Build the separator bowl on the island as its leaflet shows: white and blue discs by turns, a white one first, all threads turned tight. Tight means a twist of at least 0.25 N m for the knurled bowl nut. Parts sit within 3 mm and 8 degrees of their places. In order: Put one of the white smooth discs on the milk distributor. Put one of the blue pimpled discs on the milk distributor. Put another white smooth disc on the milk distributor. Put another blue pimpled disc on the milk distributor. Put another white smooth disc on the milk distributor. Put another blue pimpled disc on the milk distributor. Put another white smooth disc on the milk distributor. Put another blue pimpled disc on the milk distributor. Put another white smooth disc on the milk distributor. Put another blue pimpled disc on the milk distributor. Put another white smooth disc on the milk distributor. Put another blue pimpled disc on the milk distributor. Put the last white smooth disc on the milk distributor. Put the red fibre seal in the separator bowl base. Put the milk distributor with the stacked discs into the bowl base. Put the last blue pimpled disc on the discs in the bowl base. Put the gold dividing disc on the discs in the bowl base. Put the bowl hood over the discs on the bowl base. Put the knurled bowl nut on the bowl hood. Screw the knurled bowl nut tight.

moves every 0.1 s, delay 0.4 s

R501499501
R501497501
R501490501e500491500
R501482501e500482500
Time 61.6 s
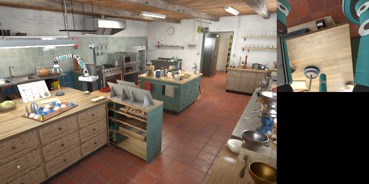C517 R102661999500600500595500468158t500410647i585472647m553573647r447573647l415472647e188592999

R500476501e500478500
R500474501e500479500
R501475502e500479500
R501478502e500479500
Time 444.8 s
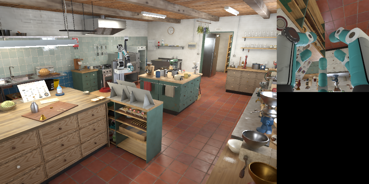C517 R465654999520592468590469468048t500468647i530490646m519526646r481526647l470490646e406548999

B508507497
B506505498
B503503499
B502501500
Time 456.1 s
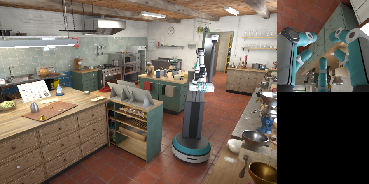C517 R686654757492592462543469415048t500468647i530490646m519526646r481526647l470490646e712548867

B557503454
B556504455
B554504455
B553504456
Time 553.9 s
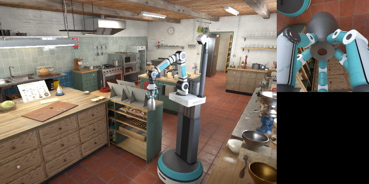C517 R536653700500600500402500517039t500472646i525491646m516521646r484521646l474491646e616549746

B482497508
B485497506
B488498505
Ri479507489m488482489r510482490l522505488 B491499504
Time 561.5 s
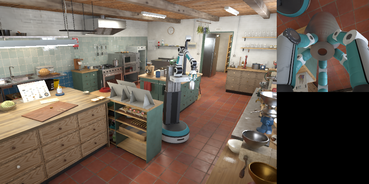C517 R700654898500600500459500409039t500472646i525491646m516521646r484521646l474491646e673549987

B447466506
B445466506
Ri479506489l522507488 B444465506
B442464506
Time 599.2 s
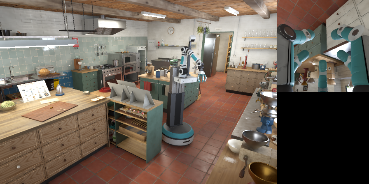C517 R731654874502591458563466430060t500462646i536488646m522530647r477531647l464489646e689548980

B511506499
B508504500
B506503500
hold
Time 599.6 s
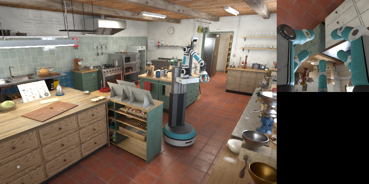C517 R738654868502591458563466430060t500462646i536488646m522530647r477531647l464489646e696548974

hold
hold
hold
hold
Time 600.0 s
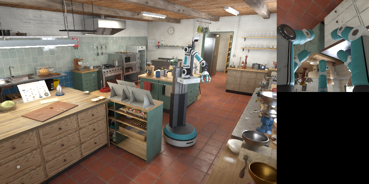C517 R741654865502591458563466430060t500462646i536488646m522530647r477531647l464489646e699548971

hold
B501500499
B504500497
B507501494
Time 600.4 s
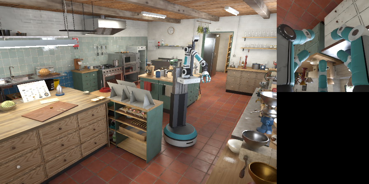C517 R741653865502591458563466430060t500462646i536488646m522530647r477531647l464489646e699548971

B511501491
B514502489
B517502486
B521502483
B524502480
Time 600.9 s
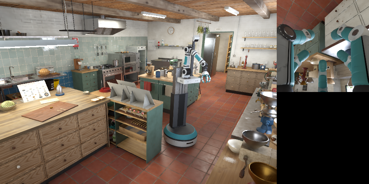C517 R740653864501591458562466429060t500462646i536488646m522530647r477531647l464489646e700548970

B527503478
B529503475
B532503473
B535503471
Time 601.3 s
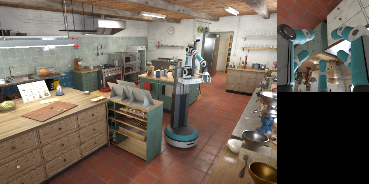C517 R739653855499591458559466427060t500462646i536488646m522530647r477531647l464489646e702548963

B538503468
B541503466
B544504464
B545504463
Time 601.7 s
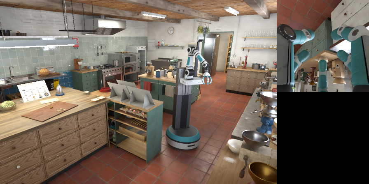C517 R735653840496591458553466422060t500462646i536488646m522530647r477531647l464489646e706548951

B547504461
B549504459
B551504457
B553504456
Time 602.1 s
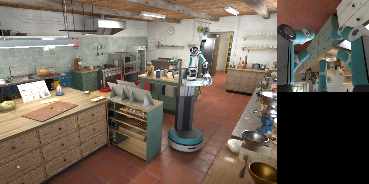C517 R727653821492591459545466417060t500462646i536488646m522530647r477531647l464489646e710548933

B554504455
B555504454
B556504454
B557504453
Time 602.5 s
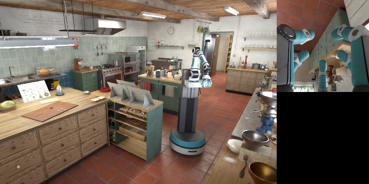C517 R715653798487591460534466412060t500462646i536488646m522530647r477531647l464489646e713548911

B558504452
B558504452
B558504452
B558504451
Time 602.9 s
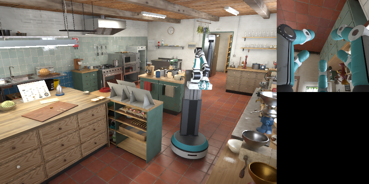C517 R699653774481591462521466408060t500462646i536488646m522530647r477531647l464489646e712548887

B558504451
B558504452
B558504453
B557504453
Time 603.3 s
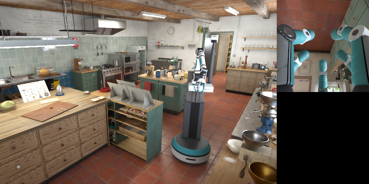C517 R677653752476591466507466406060t500462646i536488646m522530647r477531647l464489646e708548862

B555504454
B554504455
B553504456
B552504457
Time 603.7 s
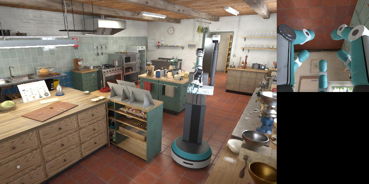C517 R653653733471591470493466406060t500462646i536488646m522530647r477531647l464489646e700548837

B550504458
B548504460
B546504462
B543504464
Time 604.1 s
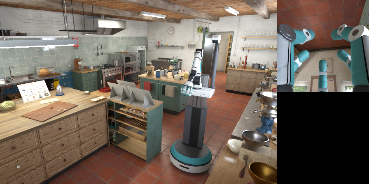C517 R628653719467591474480466408060t500462646i536488646m522530647r477531647l464489646e689548815

B541503466
B539503467
B537503469
B534503472
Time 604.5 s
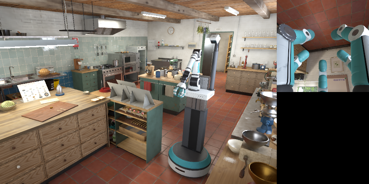C517 R604654710464591478468466411060t500462646i536488646m522530647r477531647l464489646e677548797

B530503475
B527503477
B525503479
B522502482
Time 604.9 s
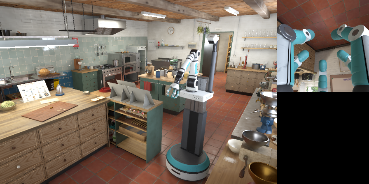C517 R584654704462591482460466415060t500462646i536488646m522530647r477531647l464489646e665548784

B518502485
B515501488
B512501490
B508501493
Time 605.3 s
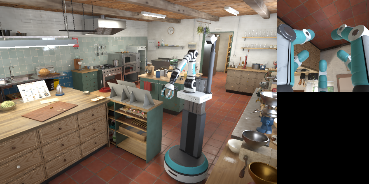C517 R570653702461591485453466418060t500462646i536488646m522530647r477531647l464489646e657548776

B505501496
hold
hold
hold
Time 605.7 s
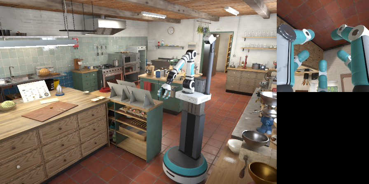C517 R561654701460591487450466420060t500462646i536488646m522530647r477531647l464489646e651548771

hold
B501500499
B503500498
B506501498
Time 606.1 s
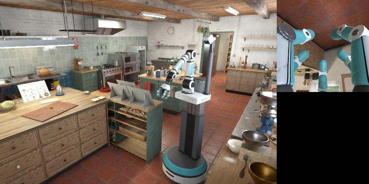C517 R560653700460591487450466420060t500462646i536488646m522530647r477531647l464489646e650548770

B508501497
B510501495
B512501494
B514502494
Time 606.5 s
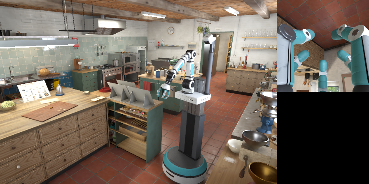C517 R560653701460591487449466421060t500462646i536488646m522530647r477531647l464489646e650548770

B516502493
B518502491
B521502490
B523502489
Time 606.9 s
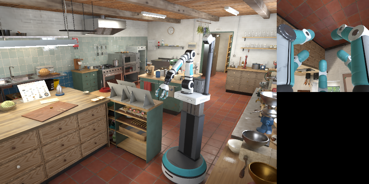C517 R555653699460591487448466421060t500462646i536488646m522530647r477531647l464489646e647548767

B524502489
B526503488
B528503487
B530503486
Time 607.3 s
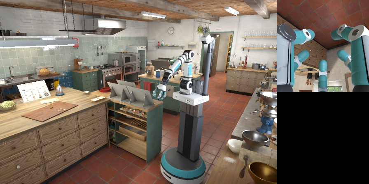C517 R548653696459591488446466423060t500462646i536488646m522530647r477531647l464489646e640548762

B532503485
B534504484
B536504483
B538504482
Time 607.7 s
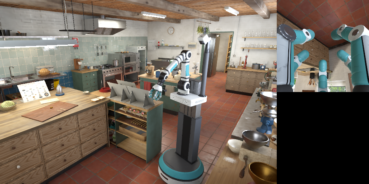C517 R536653693459591490443466425060t500462646i536488646m522530647r477531647l464489646e631548755

B539504481
B540504481
B542504481
B544504480
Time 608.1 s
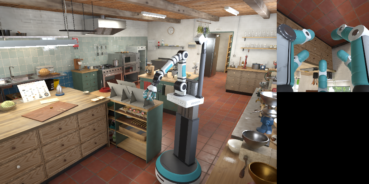C517 R521653689459591492440466428060t500462646i536488646m522530647r477531647l464489646e619548746

B545504478
B546504478
B548504478
B549505477
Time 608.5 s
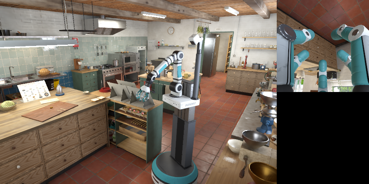C517 R502653685458591495436466431060t500462646i536488646m522530647r477531647l464489646e604548736

B550505476
B552505476
B553505475
B553505475
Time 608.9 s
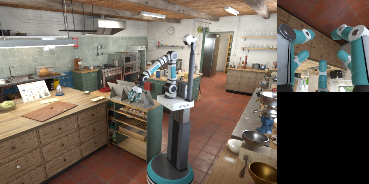C517 R481653682458591497431466436060t500462646i536488646m522530647r477531647l464489646e586548726

B554505475
B555505474
B556505473
B557505473
